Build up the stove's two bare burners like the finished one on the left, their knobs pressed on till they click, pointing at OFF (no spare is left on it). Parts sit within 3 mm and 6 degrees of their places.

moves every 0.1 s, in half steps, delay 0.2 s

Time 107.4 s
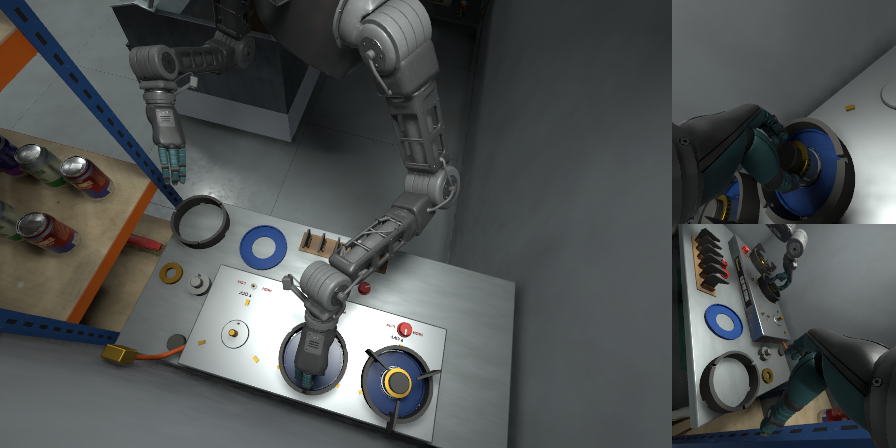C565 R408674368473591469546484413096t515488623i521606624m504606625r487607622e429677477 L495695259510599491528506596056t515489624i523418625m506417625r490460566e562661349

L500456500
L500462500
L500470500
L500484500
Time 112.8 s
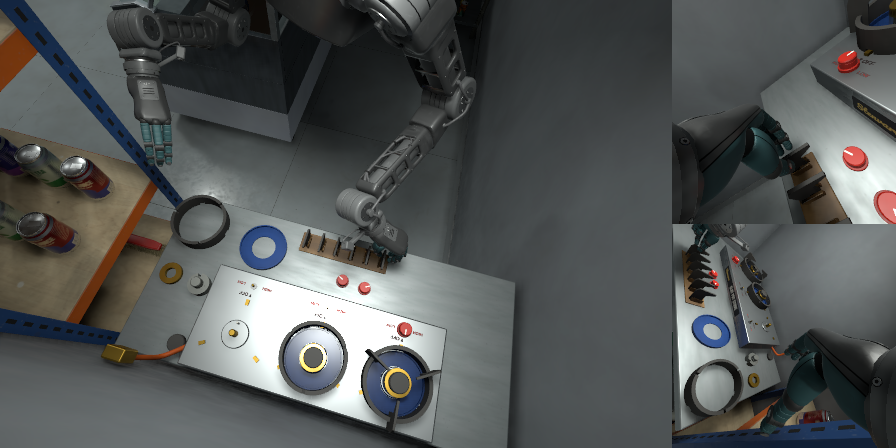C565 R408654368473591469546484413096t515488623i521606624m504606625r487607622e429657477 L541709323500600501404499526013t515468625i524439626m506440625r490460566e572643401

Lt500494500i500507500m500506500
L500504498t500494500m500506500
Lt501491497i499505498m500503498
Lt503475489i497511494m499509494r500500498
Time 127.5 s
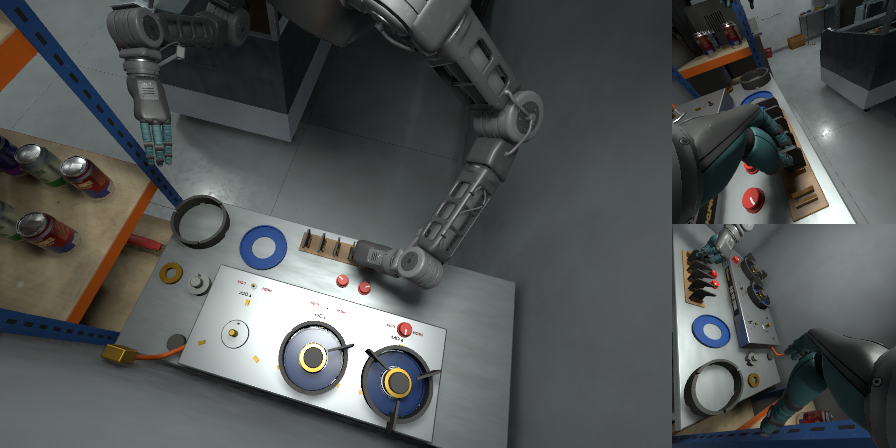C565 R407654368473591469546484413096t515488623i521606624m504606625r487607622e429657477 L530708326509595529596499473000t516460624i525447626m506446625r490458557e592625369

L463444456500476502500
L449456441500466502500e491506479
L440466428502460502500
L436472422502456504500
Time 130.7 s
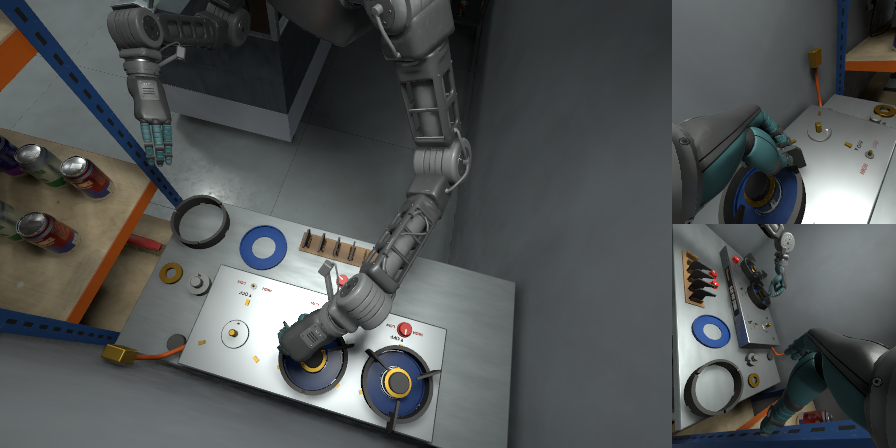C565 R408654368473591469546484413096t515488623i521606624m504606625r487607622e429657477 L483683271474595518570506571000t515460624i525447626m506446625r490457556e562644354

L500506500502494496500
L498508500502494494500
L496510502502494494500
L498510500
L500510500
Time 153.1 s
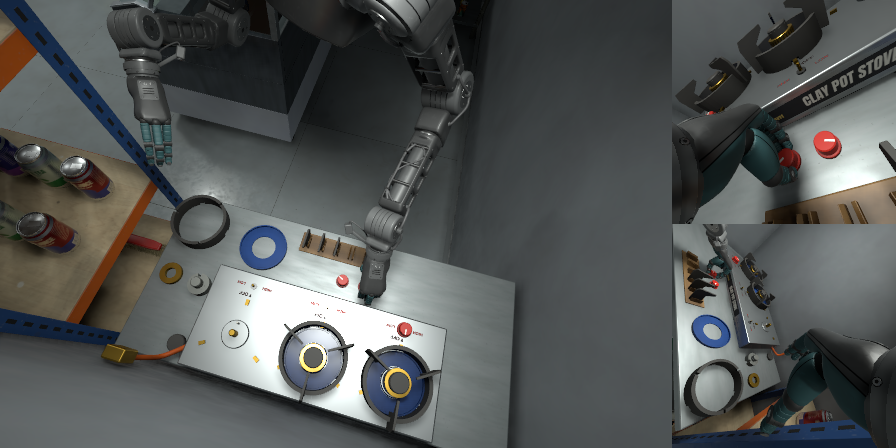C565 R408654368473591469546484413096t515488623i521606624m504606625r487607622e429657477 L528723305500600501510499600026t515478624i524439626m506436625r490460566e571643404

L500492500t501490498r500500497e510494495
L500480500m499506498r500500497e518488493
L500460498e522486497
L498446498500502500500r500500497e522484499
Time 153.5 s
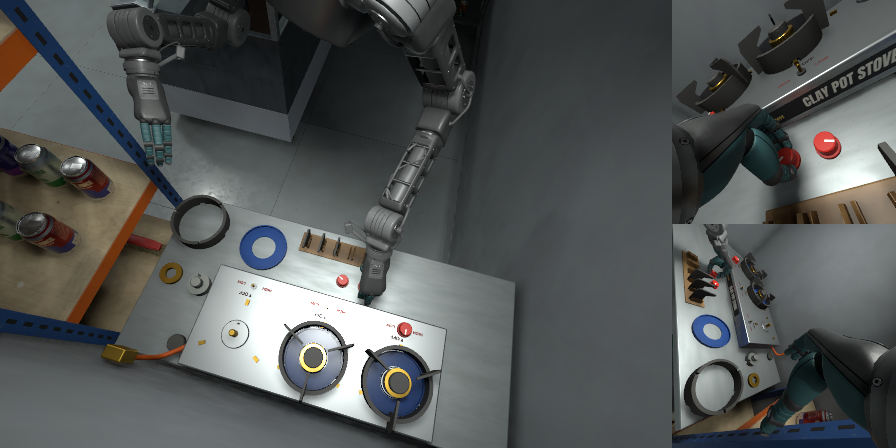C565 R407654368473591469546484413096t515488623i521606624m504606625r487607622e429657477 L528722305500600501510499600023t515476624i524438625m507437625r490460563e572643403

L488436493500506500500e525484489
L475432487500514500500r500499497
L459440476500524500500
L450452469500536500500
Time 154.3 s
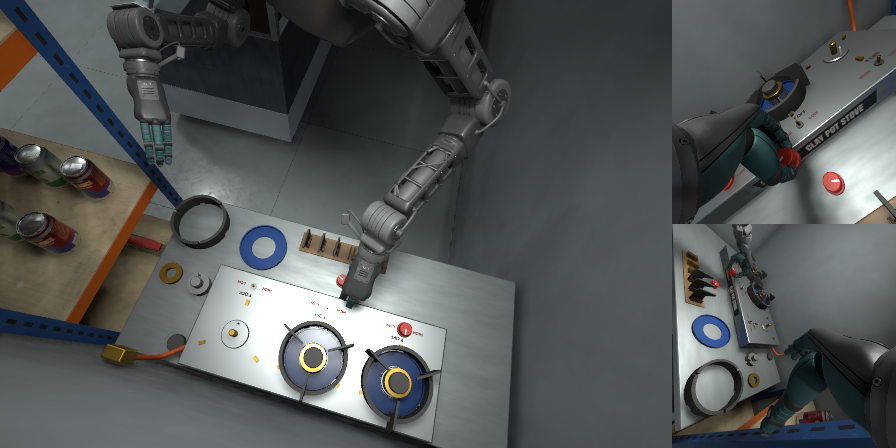C565 R408654368473591469546484413096t515488623i521606624m504606625r487607622e429657477 L516701298501600500541499591023t515476624i524438625m506437625r490459557e585635388

L483492489500562502500t500486497m500508497
L482494491500562502500
L484494491500560502500
L486494491500556500500e490408393
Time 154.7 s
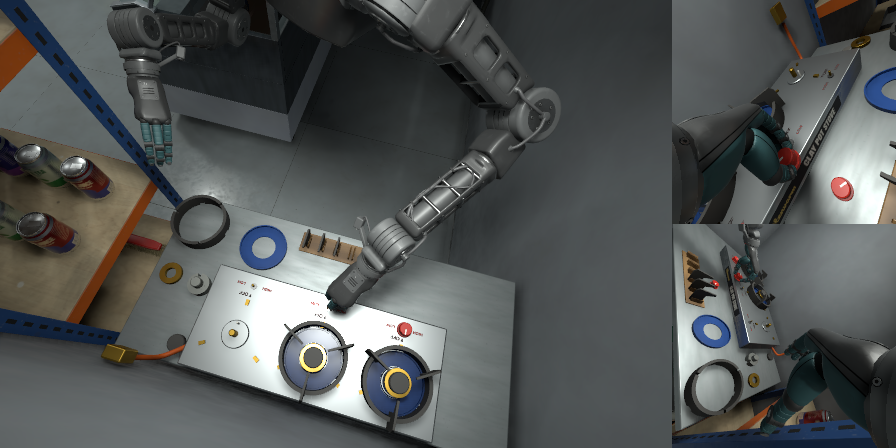C565 R408654368473591469546484413096t515488623i521606624m504606625r487607622e429657477 L511699295501600500577499563022t515476624i524439625m506437625r490457556e594619365

L487494489500552500500e480458435
L484494493500552502500t501489498i499505498m500507497e480498467
L484494493500556502500e477518477
L484492491500560500500t501488497i499506498
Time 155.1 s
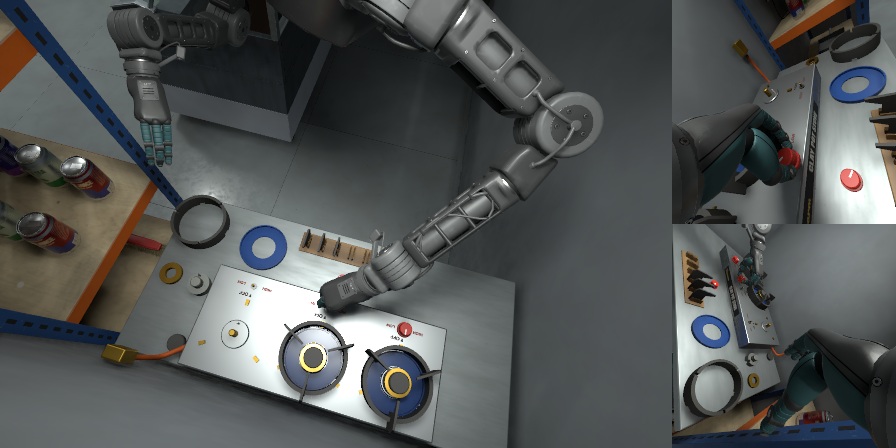C565 R408654368473591469546484413096t515488623i521606624m504606625r487607622e429657477 L508697292501600499596500527022t515476624i524439625m506437625r490457556e593602343

L482490491500564500500t501486497m500508497
L482494491500564502500
L484496491500560502500
L486502493500554500500
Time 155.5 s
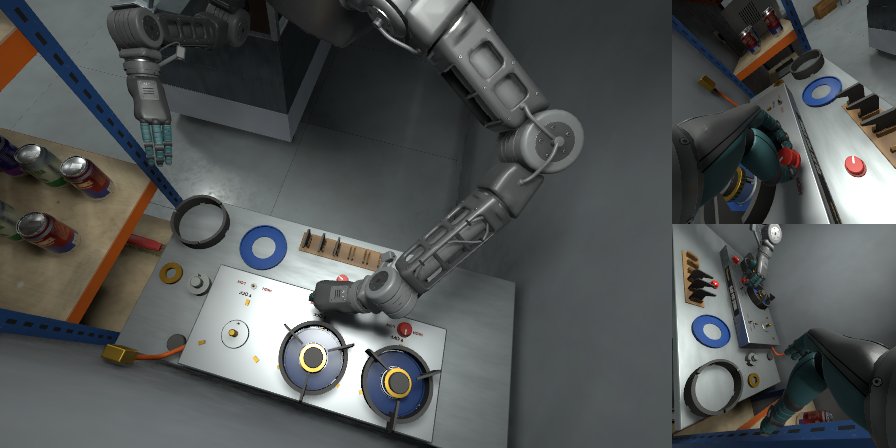C565 R408654368473591469546484413096t515488623i521606624m504606625r487607622e429657477 L505696291500600499598500481023t515476624i524439625m506437626r490457556e588607338

L490510493500544498500
L492516496500530500500t501488498
L496518498500518500500t501490498i499505499m499507497
L498518500t501491498
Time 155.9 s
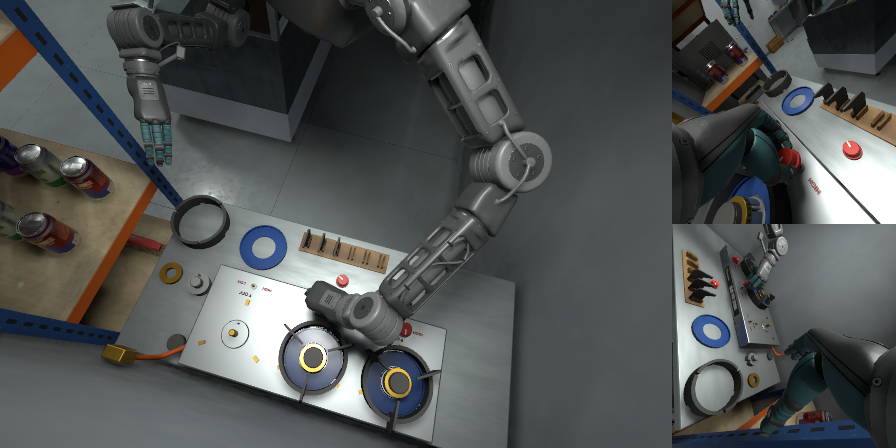C565 R407654368473591469546484413096t515488623i521606624m504606625r487607622e429657477 L502697289499600500585501447023t515476624i524439625m507437626r490457556e578614333

L500512498i499504499m500506497
L500506500
hold
hold
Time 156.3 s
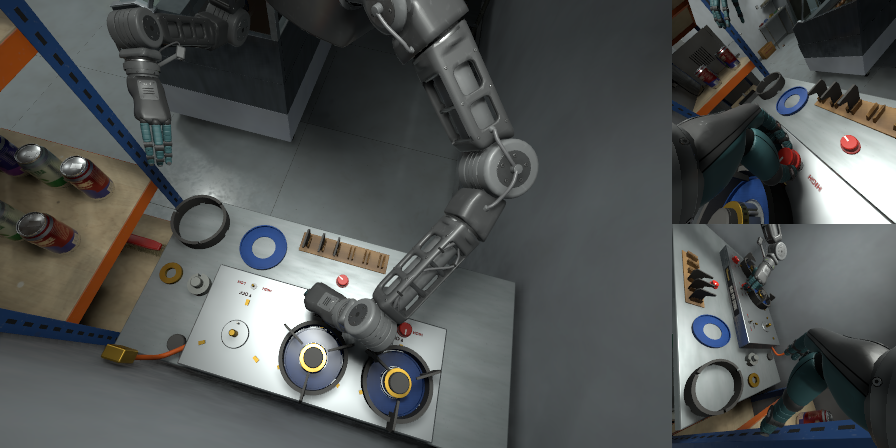C565 R408654368473591469546484413096t515488623i521606624m504606625r487607622e429657477 L501700289499600500582501443023t515476624i524439625m506437625r490457556e575618332

hold
L504502500
L506506500500498502500
L506506500
L506506500
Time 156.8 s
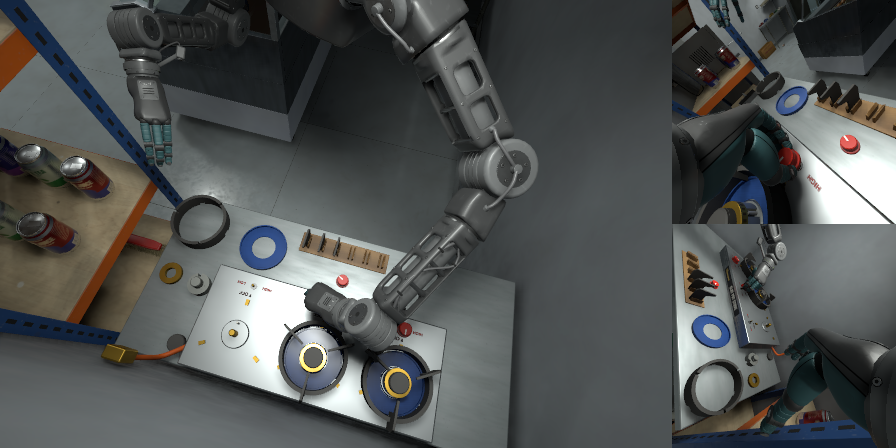C565 R408654368473591469546484413096t515488623i521606624m504606625r487607622e429657477 L502700289499600500582501443023t515476624i523439625m507437625r490457556e575618332

L504506502t501489498i499506498m499507497
L500500502t501487498i499507498m499508497
Lt501487497m499509497
hold
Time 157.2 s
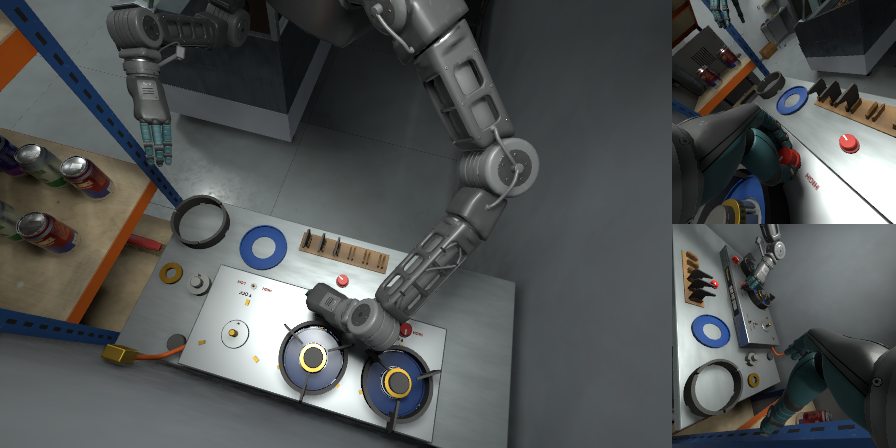C565 R407654368473591469546484413096t515488623i521606624m504606625r487607622e429657477 L502701289498600500582502443023t515475624i523438625m507437625r490457556e575618333

L500502498
hold
hold
L500500500
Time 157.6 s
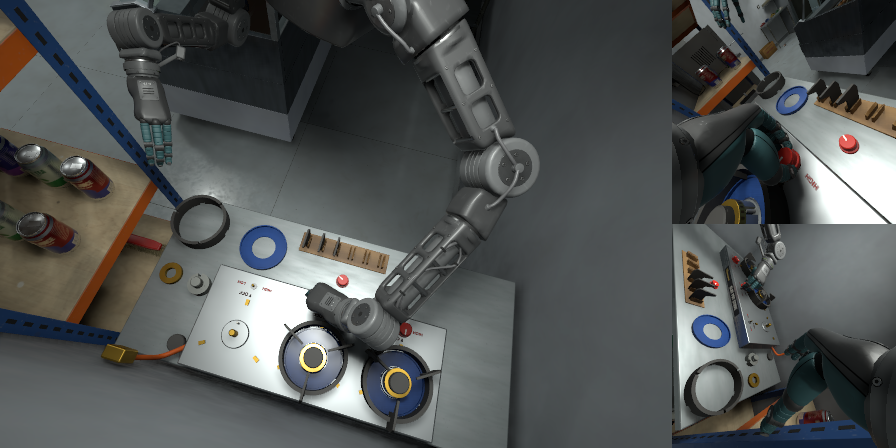C565 R408654368473591469546484413096t515488623i521606624m504606625r487607622e429657477 L502701289498600500582502443022t515475624i524439625m506437625r490457556e575618333

hold
Lt500489498i499505499m500507497
Lt500491498i499504499
hold
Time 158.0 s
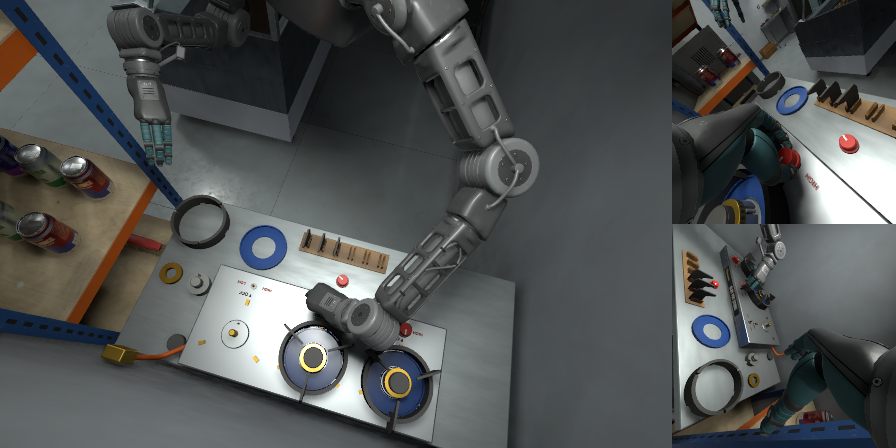C565 R408654368473591469546484413096t515488623i521606624m504606625r487607622e429657477 L502701289498600500582502443022t515475624i524439625m506437626r490457556e575618333

L500500500
Lm500506497
L502502500500506504500
L502506500500510506500
L502506502
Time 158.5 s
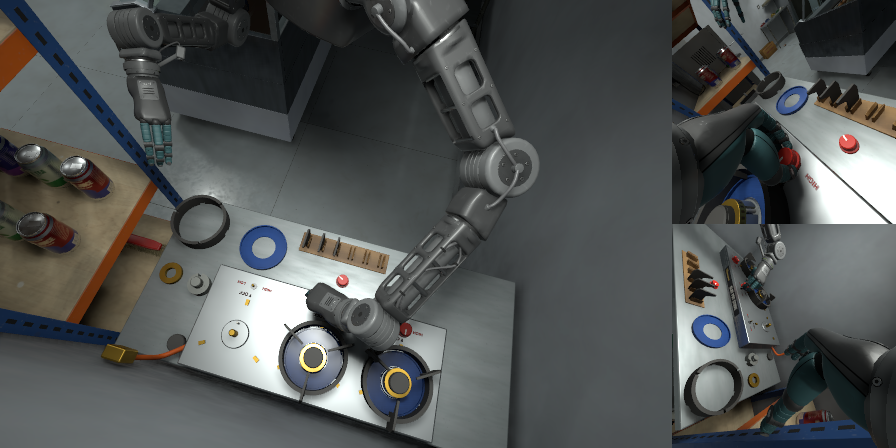C565 R408654368473591469546484413096t515488623i521606624m504606625r487607622e429657477 L502701289498600500582502443023t515476624i523439626m506438625r490457556e575618333

R500500500 L502506504t500489498i499505498m500507497
L500506504t500487497i499506498m500508497
R500500500 L498506504t500486497
L498508502
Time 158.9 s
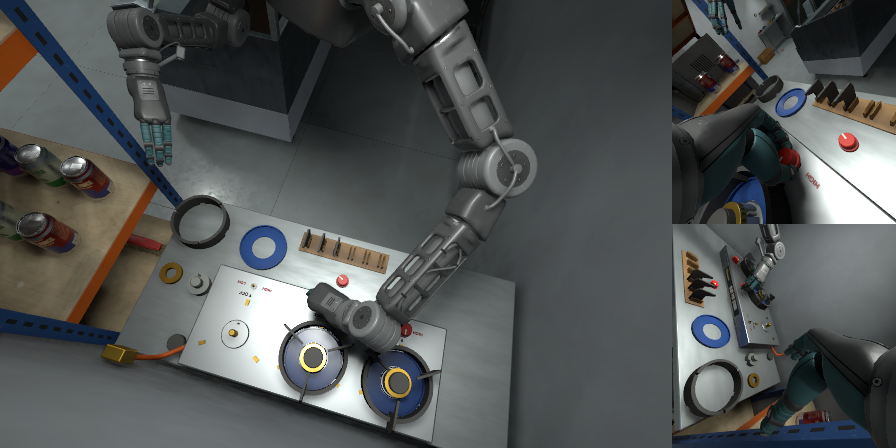C565 R408654368473591469546484413096t515488623i521606624m504606625r487607622e429657477 L502701289495600500580504440022t515476624i523439625m506438625r490457556e575619333

L498508500500502500500
L500500502500500500500
hold
hold
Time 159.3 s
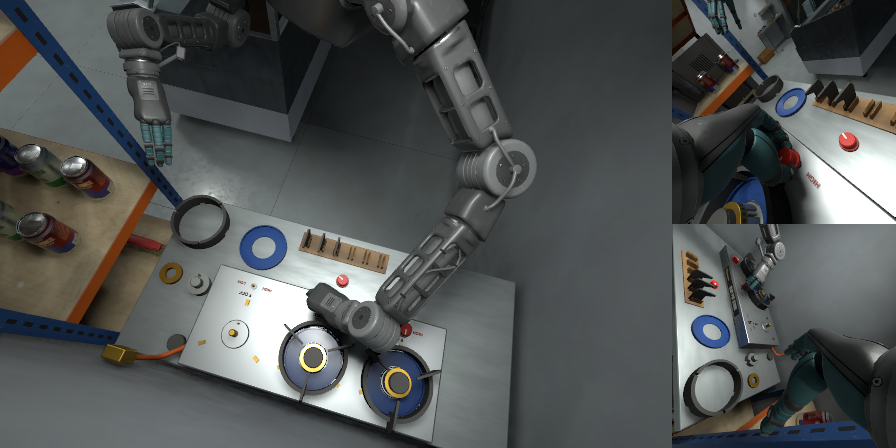C565 R408654368473591469546484413096t515488623i521606624m504606625r487607622e429657477 L502701289495600500580504440022t515476624i523439625m506438625r490457556e574619333

hold
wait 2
Lt500491498i500504499m500507497
L498500500
hold
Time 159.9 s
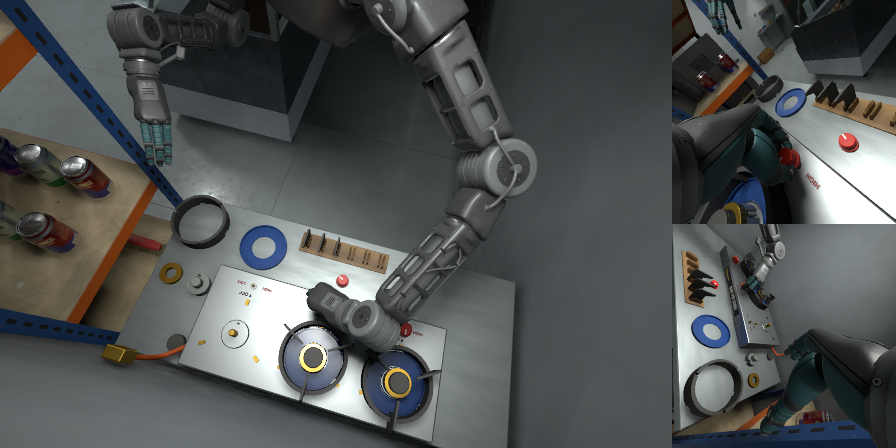C565 R408654368473591469546484413096t515488623i521606624m504606625r487607622e429657477 L502701289495600500580504440022t515476624i523439625m506437625r490457556e575619333

L500500500
hold
hold
hold
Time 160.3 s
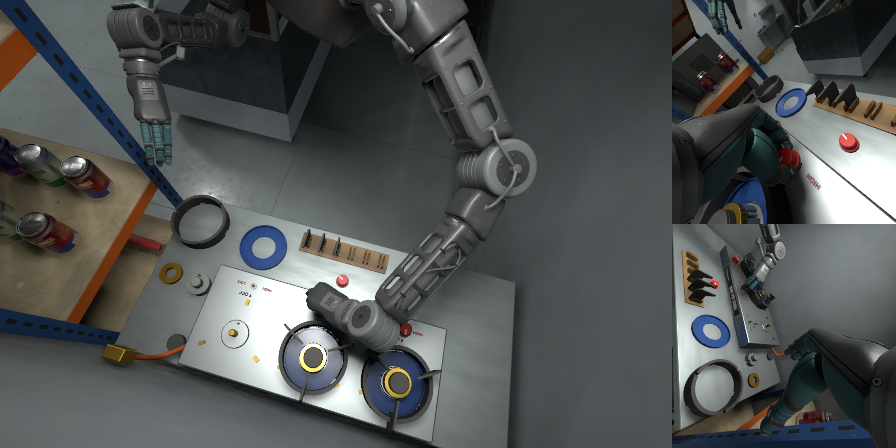C565 R408654368473591469546484413096t515488623i521606624m504606625r487607622e429657477 L502701289495600500580504440023t515476624i524439625m506437625r490457556e575619333

L502502500502500500500
L504504500504500500500
L504506500
Lt501489498
L504506504t502488497i499505498m500508496
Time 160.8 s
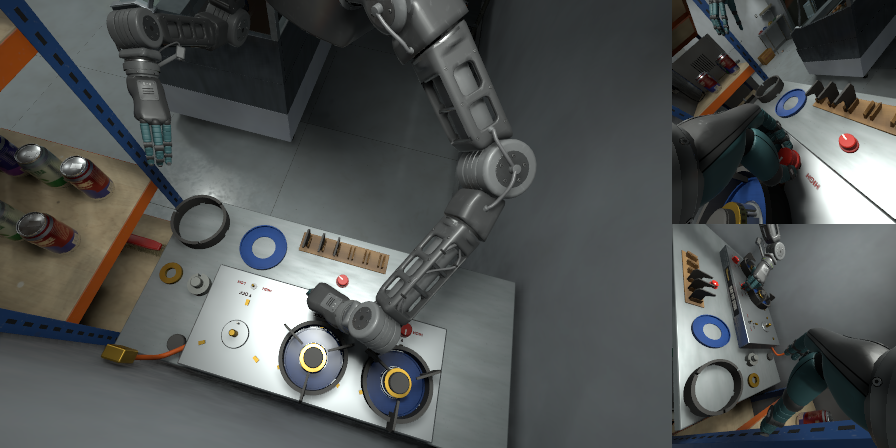C565 R407654368473591469546484413096t515488623i521606624m504606625r487607622e429657477 L502701289495600501580505440023t515476624i524439625m506437625r490457556e574619333

R500500500 L502506506t502486497i499506498m500509496
L500506506
L498506504
L498506502
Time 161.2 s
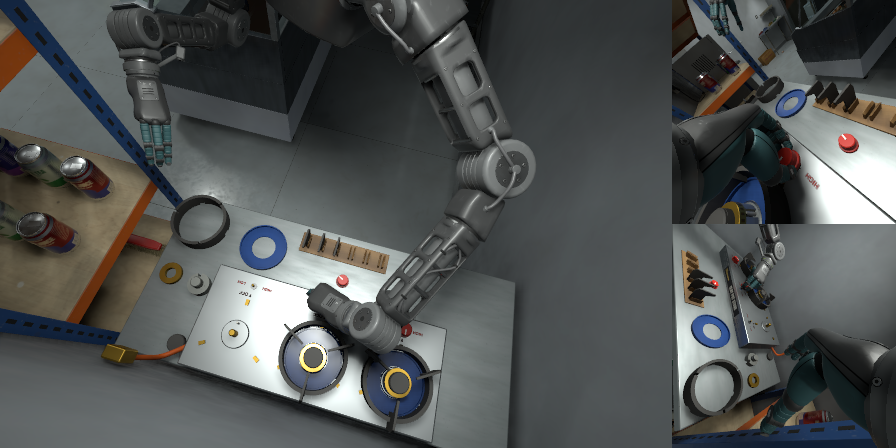C565 R407654367473591469546484413096t515488623i521606624m504606625r487607622e429657477 L502701289495600501580505440022t515476624i524440625m507437625r490457556e574619333

L498506502
L500506500
L502508498
hold
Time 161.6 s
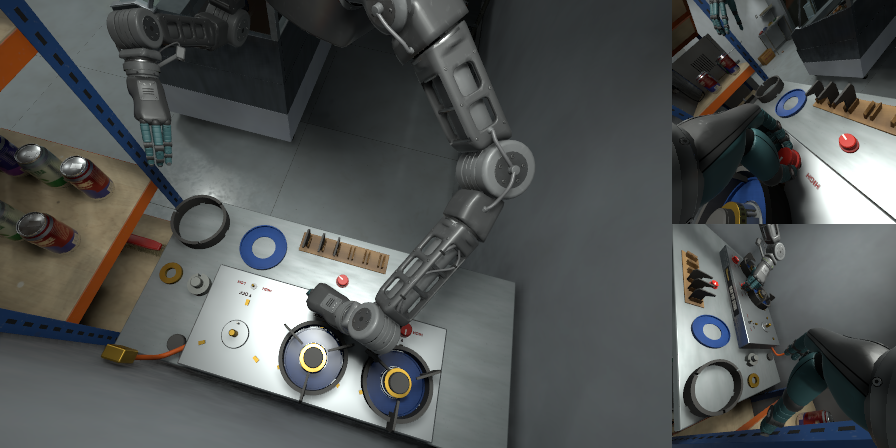C565 R408654367473591469546484413096t515488623i521606624m504606625r487607622e429657477 L502701289495600501580505440022t515476624i524440625m507437625r490457556e574619333

L500500502
hold
hold
hold
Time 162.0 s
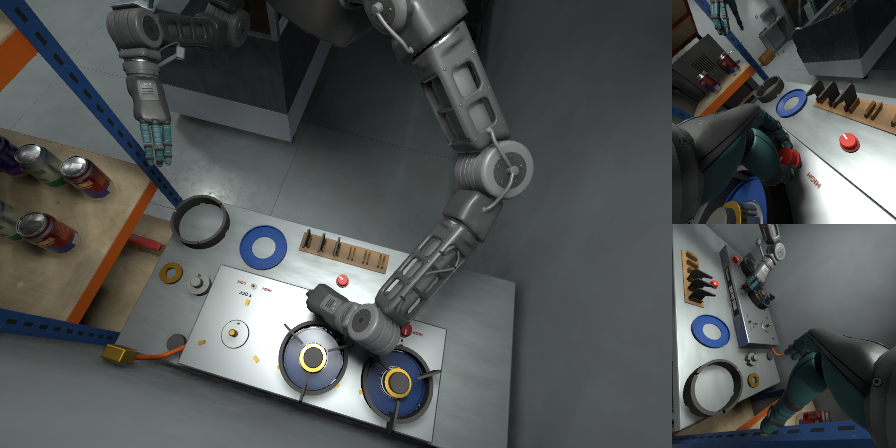C565 R407654368473591469546484413096t515488623i521606624m504606625r487607622e429657477 L502701288495600502580505440022t516476624i524440625m507437625r490457556e574619333

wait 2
L500500498t501491498i499503499m499507497
L500498500
L500498500
hold
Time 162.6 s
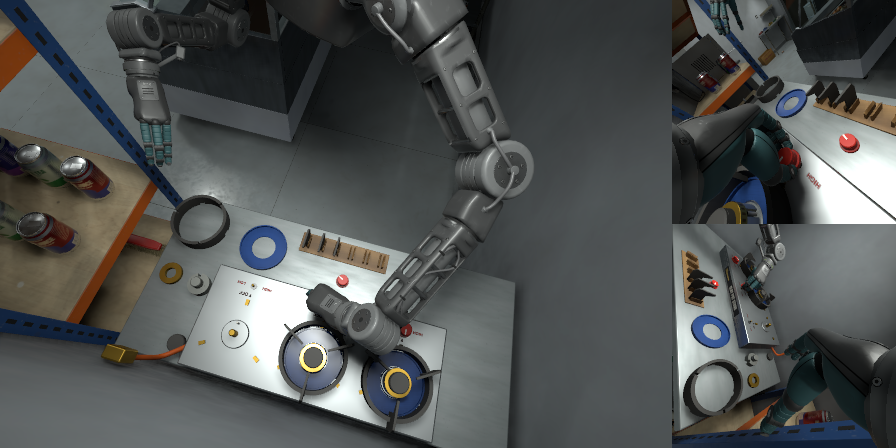C565 R408654368473591469546484413096t515488623i521606624m504606625r487607622e429657477 L502701288495600502580505440022t516476624i524439625m507437625r490457556e574620333

hold
L500502500498502500500
L502504502496506498500
L502504504498508498500
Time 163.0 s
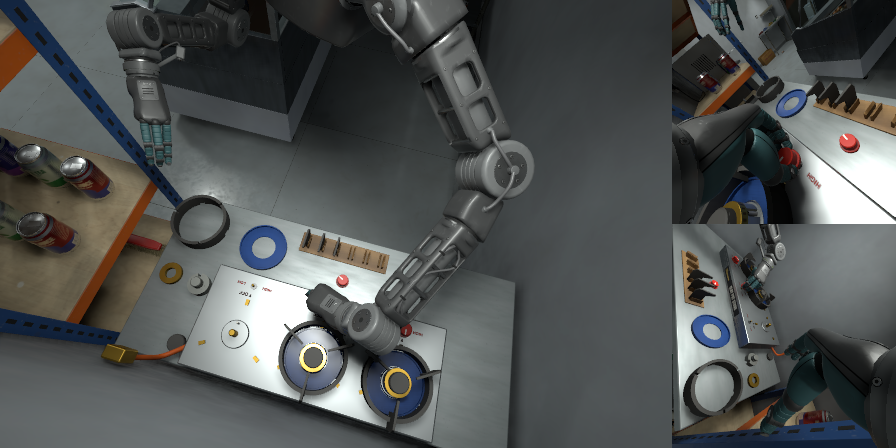C565 R407654368473591469546484413096t515488623i521606624m504606625r487607622e429657477 L502701288495600502580505440023t516476624i524439625m506438625r490457556e574619333

L502506504
R500500500 Lt499489498i499504499
L500506502500500500500t499487498i499505499m500508497
Lt500486497
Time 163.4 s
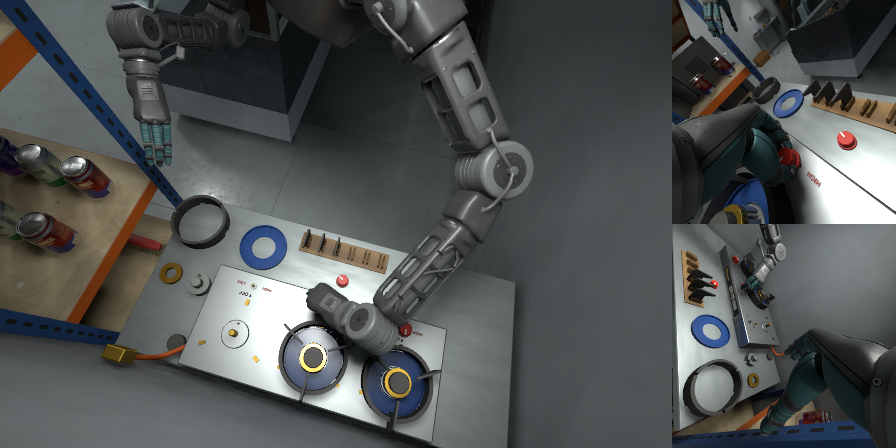C565 R407654367473591469546484413096t515488623i521606624m504606625r487607622e429657477 L502701289496600500577503437023t516476624i524439625m506438625r490457556e573619332

L500500502
L500504502
Li499506498
hold
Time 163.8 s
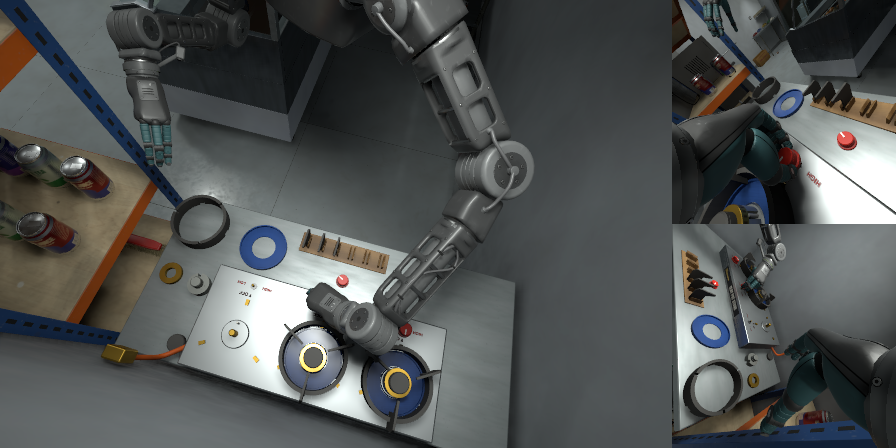C565 R407654367473591469546484413096t515488623i521606624m504606625r487607622e429657476 L502701289496600500577503437022t516475624i524439625m507437625r490457556e573619332

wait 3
L498504502
hold
hold
L500504502
L504506504498502506500
L506506504495504510500
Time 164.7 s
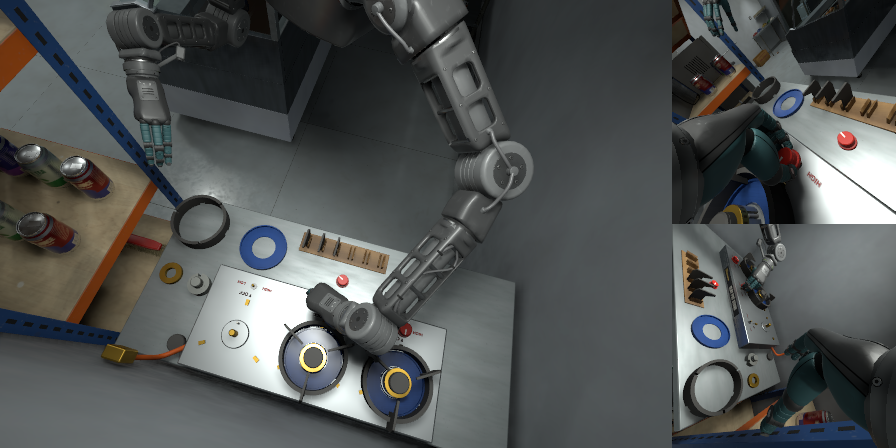C565 R408654367473591469546484413096t515488623i521606624m504606625r487607622e429657476 L502701289496600500577503437022t516475624i524439625m507437625r490457556e573619332

R500500500 L508508504
hold
hold
L504510506
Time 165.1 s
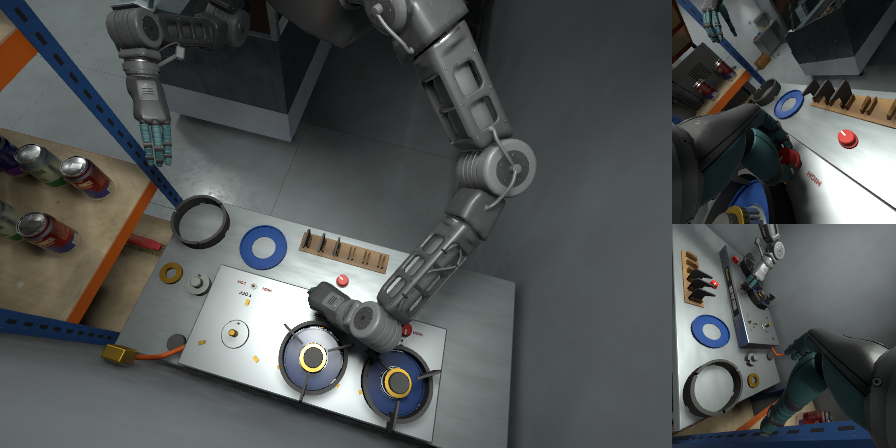C565 R407654367473591469546484413096t515488623i521606624m504606625r487607622e429657476 L502701289492600498576505435022t515475624i524439625m507437625r490457556e575619333

L502510508
L500500502500500500500
hold
hold
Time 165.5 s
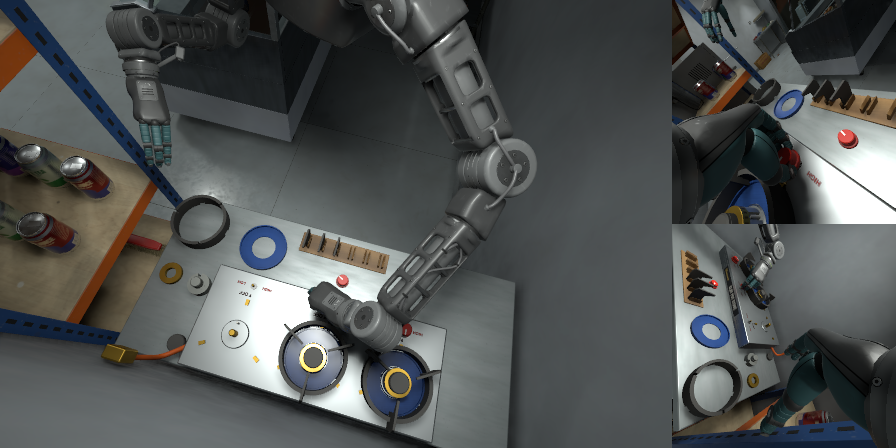C565 R407654367473591469546484413096t515488623i521606624m504606625r487607622e429657476 L502701289492600498576505435022t515475624i524440625m507437625r490457556e575619334

L500502498
hold
hold
L500500500
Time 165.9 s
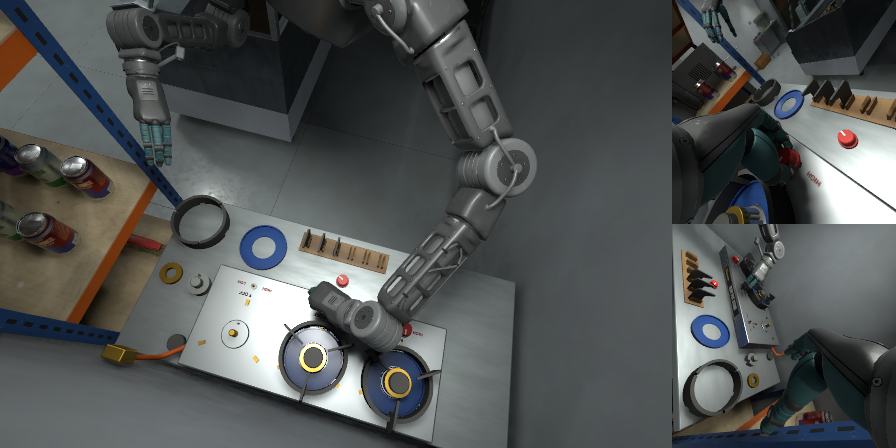C565 R407654367473591469546484413096t515488623i521606624m504606625r487607622e429657476 L502701289492600498576505436022t515475624i524439625m507437625r490457556e575619333

hold
L500498500t500489498i499504499
Lt500491498i499503499m499507497
L500500500
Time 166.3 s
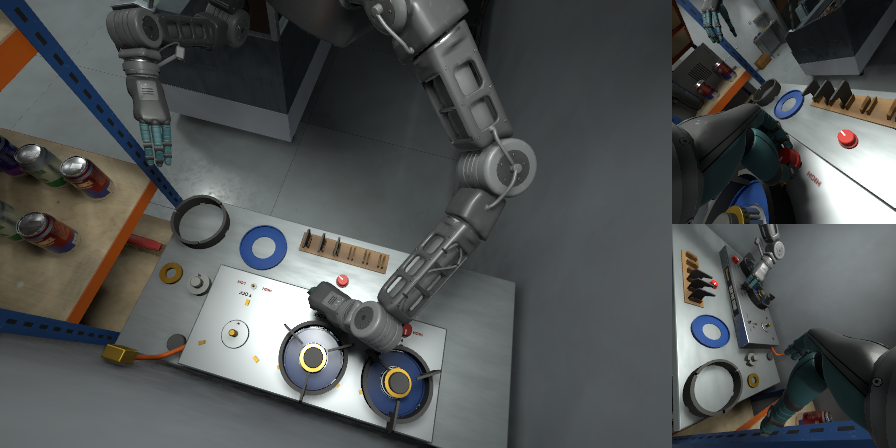C565 R407654367473591469546484413096t515488623i521606624m504606625r487607622e429657476 L502701289492600498576505435022t515475624i524439625m507437625r490457556e575619333

hold
Lm500507497
hold
L500500500500496502500
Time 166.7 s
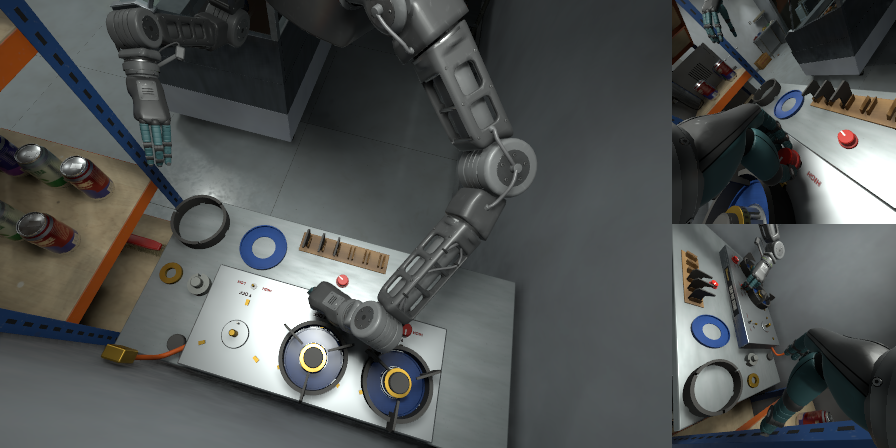C565 R407654367473591469546484413096t515488623i521606624m504606625r487607622e429657476 L503701289492600498576505435022t515476624i524439625m506437625r490457556e575619333

L502502500500486506500
L504502502499480510500
L504504502499480510500
L502504502500486506500
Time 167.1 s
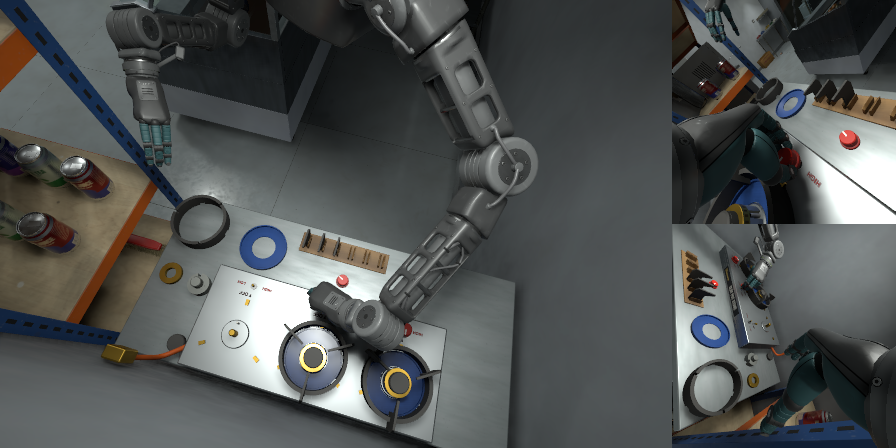C565 R407654367473591469546484413096t515488623i521606624m504606625r487607622e429657476 L502701289490599497579507439023t515476624i524439625m506437625r490457556e576619335

L502504502t501489498i499504499m500508497
L502506502t501487498
R500500500 L502506504t502486497i499505498m500509496
L500506506
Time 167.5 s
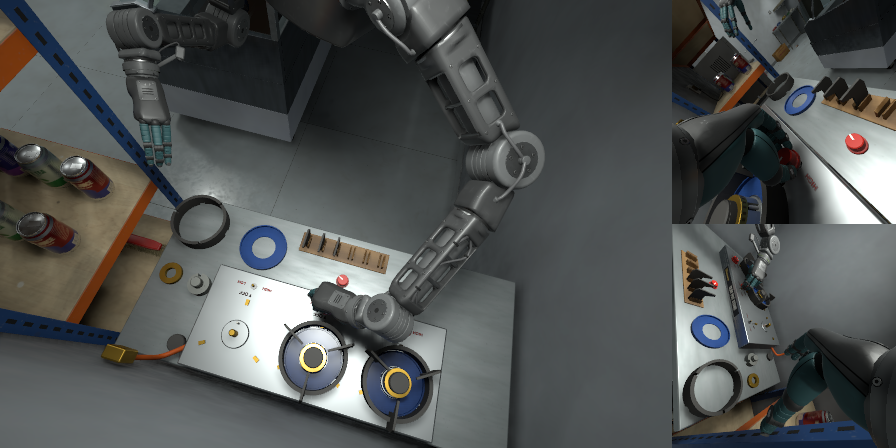C565 R407654367473591469546484413096t515488623i521606624m504606625r487607622e429657476 L503701289485599496584510448022t515476624i524439625m506437625r490457556e579619338

L498506504
L496506502i499505499
hold
L500500502500500500500
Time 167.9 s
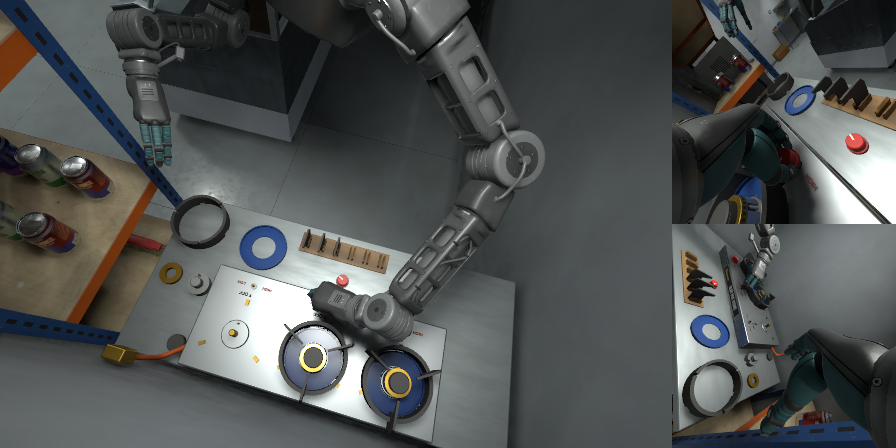C565 R408654367473591469546484413096t515488623i521606624m504606625r487607622e429657476 L503701289485599495585510448022t515476624i523440625m507438625r490457556e579619338

L500504502
hold
L498504500
hold
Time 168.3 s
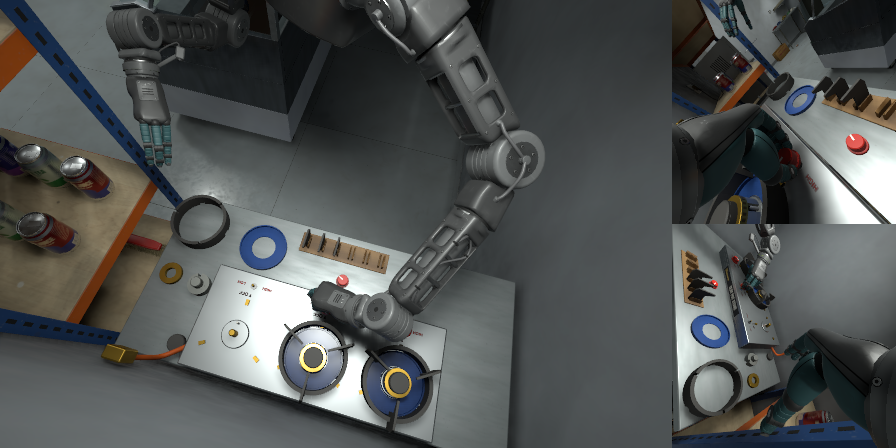C565 R407654367473591469546484413096t515488623i521606624m504606625r487607622e429657476 L502701289485599495585510448022t516476624i523440625m507438625r490457556e579619338

hold
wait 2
L500502500
Lt499486497
hold
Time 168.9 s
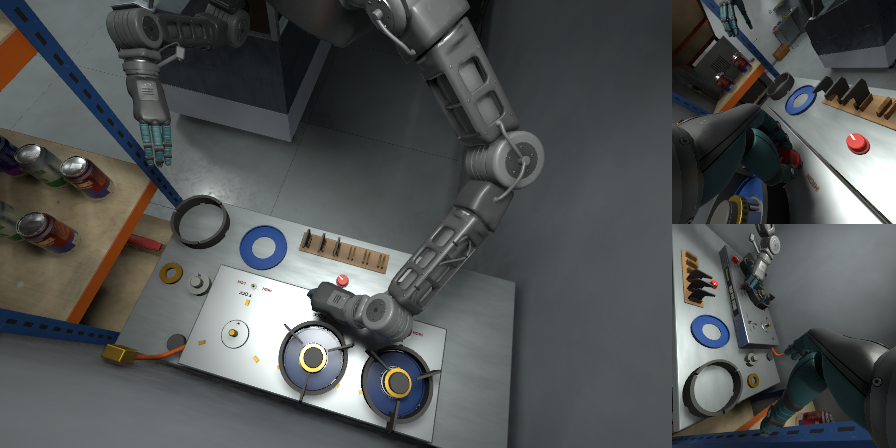C565 R408654367473591469546484413096t515488623i521606624m504606625r487607622e429657476 L502701289485599495585510448022t516476624i523440625m507438625r490457556e579619338

hold
hold
L500500500498502500500
L502498502496504502500
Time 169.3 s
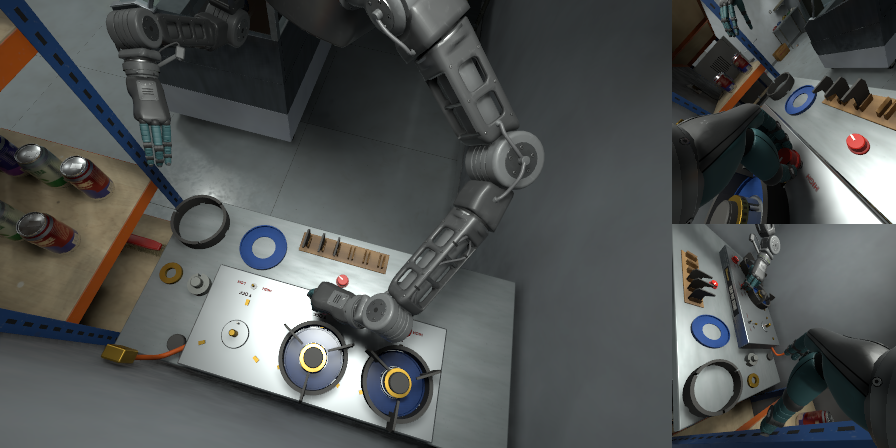C565 R407654367473591469546484413096t515488623i521606624m504606625r487607622e429657476 L502701289485599495585510448022t515476624i523440625m507437625r490457556e579619338

L502498504492506502500t500488497i500503499m499508497
L504498504490506501500t500490498i500502499m499507497
L504500502492506502500
L502500500
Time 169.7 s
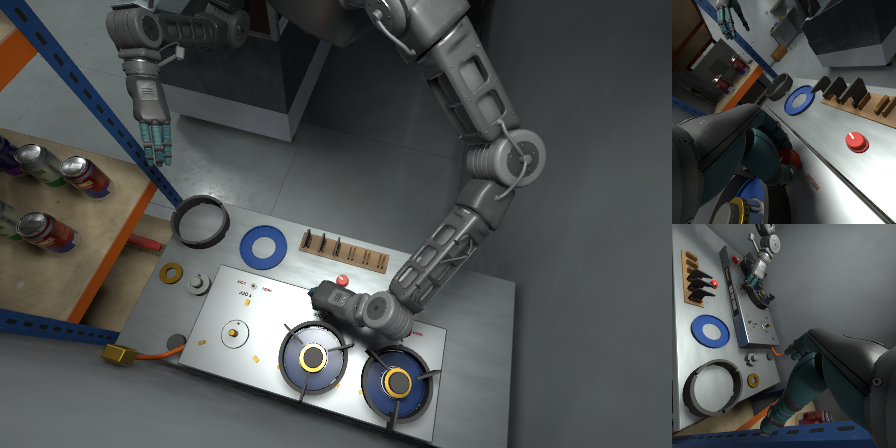C565 R407654367473591469546484413096t515488623i521606624m504606625r487607622e429657476 L503700289485599493583509445022t515476624i523440625m507437625r490457556e580619338

hold
hold
hold
hold
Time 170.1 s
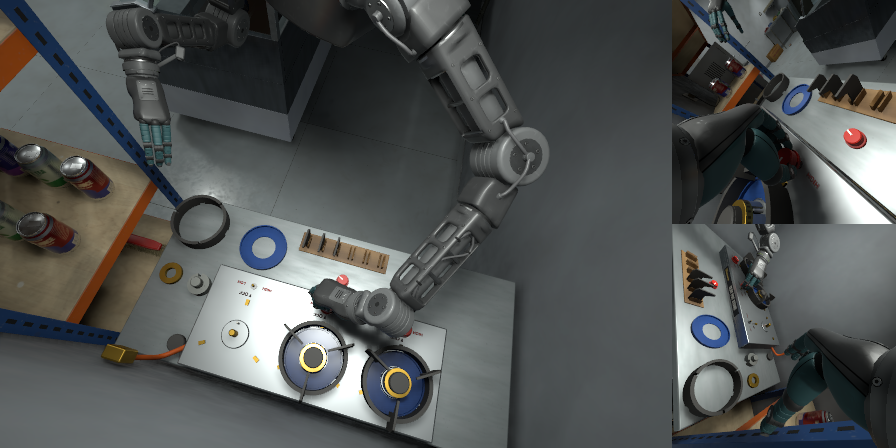C565 R407654367473591469546484413096t515488623i521606624m504606625r487607622e429657476 L503700289484598490582508443022t515476624i524439625m506437625r490457556e581618339

L500502502502498498500
L500504502504496498500
L500504502504498498500
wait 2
L498502500
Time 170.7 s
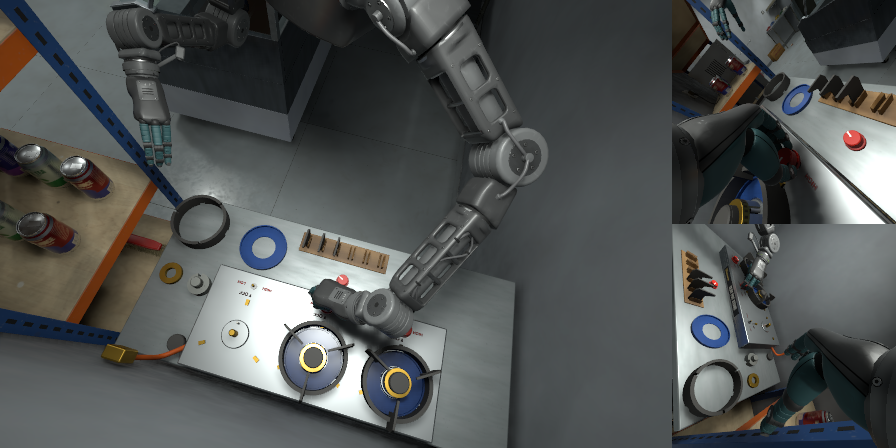C565 R407654367473591469546484413096t515488623i521606624m504606625r487607622e429657476 L503701290485598492583508444022t515476624i524439625m506437625r490457556e581618339

L498502498
hold
L500502498t500489497i499503499
L500502496t500487497i499504499m500508497
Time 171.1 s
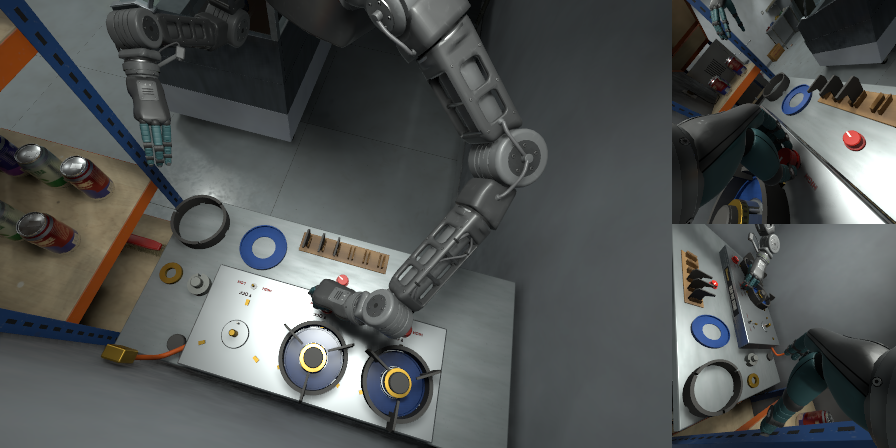C565 R408654367473591469546484413096t515488623i521606624m504606625r487607622e429657476 L503701289485599492583508444022t515476624i524439625m506437625r490457556e580619338

L500500498t500486497i499505499
L502500500t500491498i499503499m500507497
L502500500
L502500502
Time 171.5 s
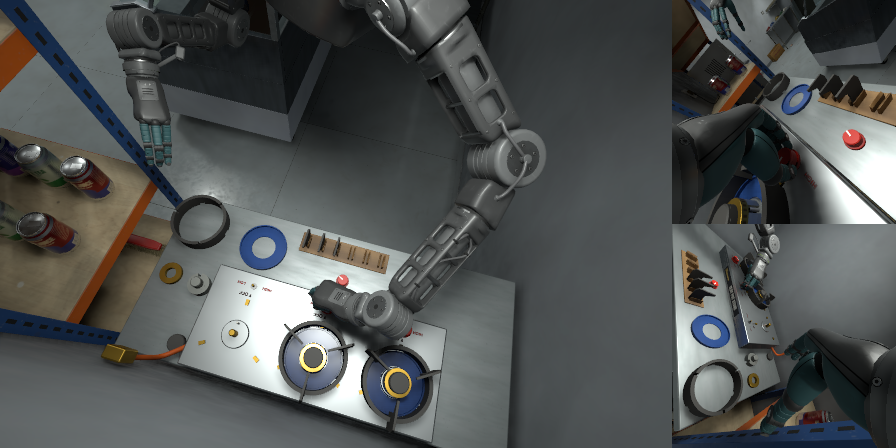C565 R407654367473591469546484413096t515488623i521606624m504606625r487607622e429657476 L503701289485599492583508444022t515475624i524439625m506437625r490457556e580619338

hold
L500500502
L498500502
L498502500
